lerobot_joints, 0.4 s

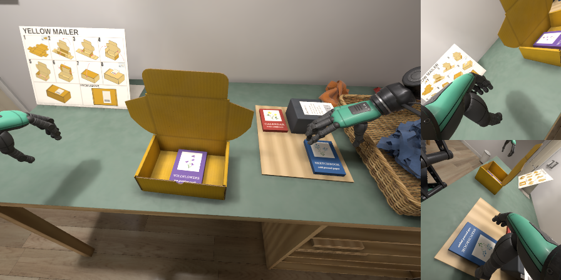R joints 48 55 -30 71 97 -91 -80, 504 -364 903, 0 1 -100, 11 99 1, 96, tips 15 -19 119, 21 112 121, 4 112 122, -13 112 118, -28 110 98. L joints -18 60 35 111 85 -64 -25, 440 424 960, 14 -6 -99, -89 44 -15, 60, tips 15 -9 124, 21 -84 125, 4 -84 125, -13 -85 121, -27 -87 109. Torso joints 266. Base. Head 0 41. Camera 127 0 1320, 68 0 -73, 0 -100 0
{"right_j1.pos": 48.2, "right_j2.pos": 54.8, "right_j3.pos": -30.5, "right_j4.pos": 71.5, "right_j5.pos": 97.5, "right_j6.pos": -91.3, "right_j7.pos": -80.1, "right_grip.pos": 100, "right_thumb_x.pos": 14.8, "right_thumb_y.pos": -18.6, "right_thumb_z.pos": 119.2, "right_index_x.pos": 21.1, "right_index_y.pos": 111.7, "right_index_z.pos": 121.2, "right_middle_x.pos": 3.7, "right_middle_y.pos": 112.4, "right_middle_z.pos": 122.2, "right_ring_x.pos": -12.5, "right_ring_y.pos": 112.4, "right_ring_z.pos": 117.8, "right_little_x.pos": -28.2, "right_little_y.pos": 109.9, "right_little_z.pos": 98.5, "left_j1.pos": -18.1, "left_j2.pos": 60.1, "left_j3.pos": 35.1, "left_j4.pos": 111.0, "left_j5.pos": 85.1, "left_j6.pos": -64.4, "left_j7.pos": -25.4, "left_grip.pos": 62, "left_thumb_x.pos": 15.3, "left_thumb_y.pos": -9.3, "left_thumb_z.pos": 124.4, "left_index_x.pos": 20.9, "left_index_y.pos": -83.8, "left_index_z.pos": 125.3, "left_middle_x.pos": 4.2, "left_middle_y.pos": -84.1, "left_middle_z.pos": 125.1, "left_ring_x.pos": -12.6, "left_ring_y.pos": -84.9, "left_ring_z.pos": 121.4, "left_little_x.pos": -27.2, "left_little_y.pos": -86.6, "left_little_z.pos": 109.1, "t1.pos": 266.5, "forward.pos": 0.0, "left.pos": 0.0, "turn_left.pos": 0.0, "pan.pos": 0.0, "tilt.pos": 41.3}

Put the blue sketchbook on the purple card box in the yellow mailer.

{"right_j1.pos": 45.6, "right_j2.pos": 53.1, "right_j3.pos": -31.1, "right_j4.pos": 69.1, "right_j5.pos": 96.1, "right_j6.pos": -88.3, "right_j7.pos": -83.3, "right_grip.pos": 100, "right_thumb_x.pos": 14.7, "right_thumb_y.pos": -18.6, "right_thumb_z.pos": 118.8, "right_index_x.pos": 21.1, "right_index_y.pos": 111.7, "right_index_z.pos": 121.2, "right_middle_x.pos": 3.7, "right_middle_y.pos": 112.2, "right_middle_z.pos": 122.2, "right_ring_x.pos": -12.6, "right_ring_y.pos": 112.4, "right_ring_z.pos": 117.8, "right_little_x.pos": -28.3, "right_little_y.pos": 110.0, "right_little_z.pos": 98.7, "left_j1.pos": -18.1, "left_j2.pos": 60.0, "left_j3.pos": 35.2, "left_j4.pos": 111.0, "left_j5.pos": 85.1, "left_j6.pos": -64.4, "left_j7.pos": -25.5, "left_grip.pos": 62, "left_thumb_x.pos": 15.4, "left_thumb_y.pos": -9.3, "left_thumb_z.pos": 124.4, "left_index_x.pos": 21.0, "left_index_y.pos": -83.8, "left_index_z.pos": 125.3, "left_middle_x.pos": 4.1, "left_middle_y.pos": -84.8, "left_middle_z.pos": 125.2, "left_ring_x.pos": -12.6, "left_ring_y.pos": -85.3, "left_ring_z.pos": 121.4, "left_little_x.pos": -27.6, "left_little_y.pos": -86.9, "left_little_z.pos": 109.2, "t1.pos": 266.4, "forward.pos": 0.0, "left.pos": 0.0, "turn_left.pos": 0.0, "pan.pos": 0.0, "tilt.pos": 41.3}
